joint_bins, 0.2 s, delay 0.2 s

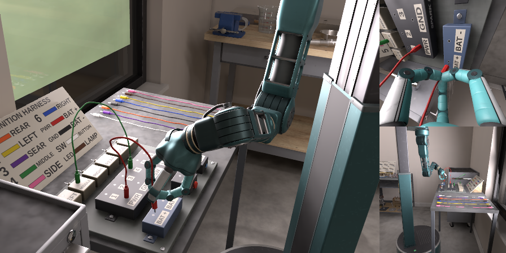R joints -55 10 102 -59 -103 -81, 420 241 891, 44 5 -90, -53 82 -21, 0, tips 0 -10 137, 4 3 136, -9 5 137. Torso joints 711. Base. Camera 434 888 1397, -11 -88 -46, -99 9 6

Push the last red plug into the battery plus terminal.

127 126 129 127 130 132 0 128 128 128 128 128 128 128 128 128 128 128 128 128
